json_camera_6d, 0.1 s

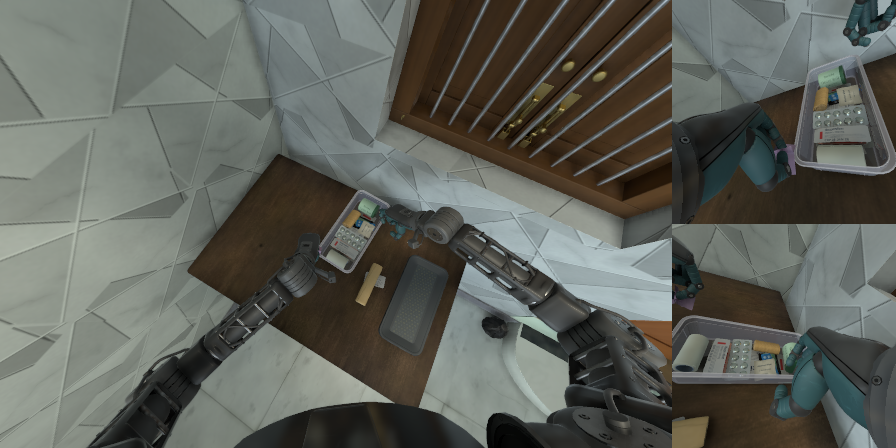R 174 15 768, -16 46 88, -52 -79 32, 21, tips 17 22 106, 17 72 108, 6 43 74, -10 40 66. L -66 90 754, 5 32 94, -1 95 -32, 0, tips 16 -38 106, 19 -50 108, 6 -45 63, -10 -43 55. Base. Head -6 69. Camera 1605, 0 -36 -93
{"right": {"position": [0.174, 0.015, 0.768], "rotation": [-0.838, 0.407, -0.363, -0.522, -0.791, 0.318], "gripper": 0.021, "thumb": [0.017, 0.022, 0.106], "index": [0.017, 0.072, 0.108], "middle": [0.006, 0.043, 0.074], "ring": [-0.010, 0.040, 0.066]}, "left": {"position": [-0.066, 0.090, 0.754], "rotation": [0.999, -0.003, -0.052, -0.014, 0.946, -0.323], "gripper": 0.000, "thumb": [0.016, -0.038, 0.106], "index": [0.019, -0.050, 0.108], "middle": [0.006, -0.045, 0.063], "ring": [-0.010, -0.043, 0.055]}, "base": [0.000, 0.000, 0.000], "head": [-0.101, 1.198]}

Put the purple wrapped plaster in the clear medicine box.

{"right": {"position": [0.174, 0.015, 0.768], "rotation": [-0.839, 0.406, -0.363, -0.521, -0.792, 0.319], "gripper": 0.020, "thumb": [0.017, 0.022, 0.106], "index": [0.016, 0.071, 0.108], "middle": [0.006, 0.044, 0.073], "ring": [-0.010, 0.041, 0.067]}, "left": {"position": [-0.006, 0.087, 0.756], "rotation": [0.960, 0.251, -0.124, -0.278, 0.905, -0.322], "gripper": 0.000, "thumb": [0.019, -0.047, 0.102], "index": [0.021, -0.042, 0.102], "middle": [0.006, -0.045, 0.063], "ring": [-0.010, -0.042, 0.056]}, "base": [0.000, 0.000, 0.000], "head": [-0.102, 1.197]}
